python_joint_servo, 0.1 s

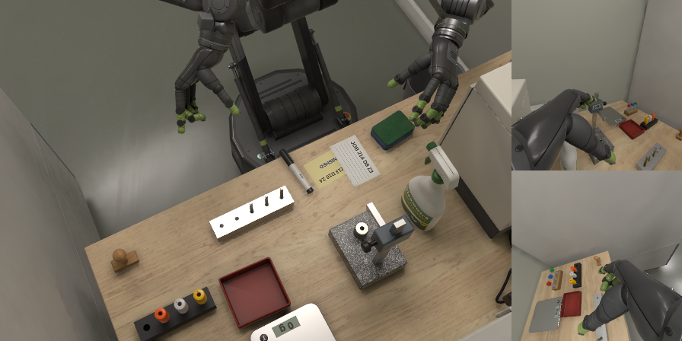R joints 1 118 23 127 -104 92 -4, 406 -431 336, 81 -6 -58, -30 -90 -32, 81, tips 15 -12 123, 18 106 124, 4 63 111, -12 65 115, -26 79 109. L joints 68 15 -36 97 54 -62 53, 544 -66 333, 9 -78 -62, -91 20 -38, 96, tips 15 12 123, 21 -106 124, 4 -106 125, -13 -107 122, -28 -104 102. Torso joints 324. Camera 955 -555 1284, -39 15 -91, 44 90 -4
right.servo_j([0.014, 2.064, 0.394, 2.215, -1.811, 1.609, -0.063])
right.gripper.move(0.081)
right.move_thumb(0.015, -0.012, 0.123)
right.move_index(0.018, 0.106, 0.124)
right.move_middle(0.004, 0.063, 0.111)
right.move_ring(-0.012, 0.065, 0.115)
right.move_little(-0.026, 0.079, 0.109)
left.servo_j([1.181, 0.258, -0.634, 1.700, 0.942, -1.088, 0.933])
left.gripper.move(0.096)
left.move_thumb(0.015, 0.012, 0.123)
left.move_index(0.021, -0.106, 0.124)
left.move_middle(0.004, -0.106, 0.125)
left.move_ring(-0.013, -0.107, 0.122)
left.move_little(-0.028, -0.104, 0.102)
torso.move(0.324)

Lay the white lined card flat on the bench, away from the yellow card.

right.gripper.move(0.072)
right.move_index(0.016, 0.106, 0.124)
right.move_middle(0.006, 0.043, 0.078)
right.move_ring(-0.010, 0.040, 0.067)
right.move_little(-0.022, 0.039, 0.063)
